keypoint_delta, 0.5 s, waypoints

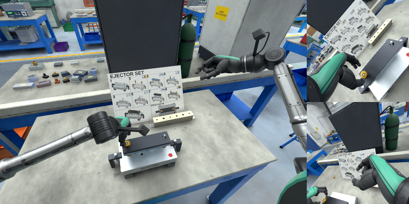R 187 272 489, -82 54 -16, -18 0 98, 16, tips 15 25 124, 15 68 125, 6 44 74, -10 40 66, -22 39 60. L -107 467 328, -1 100 1, -5 1 -100, 40, tips 15 -19 124, 23 -74 126, 6 -74 125, -10 -40 66, -21 -39 60. Base. Head -15 39. Camera 637, 0 65 76, 100 -1 0

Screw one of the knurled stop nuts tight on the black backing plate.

R500500500499500505501500496t500500500i499500500m500500500r500500500l500500500 L501501495532500503469501489t499499500i501499500m500500500r500500499l500500500 B500500500 E500499
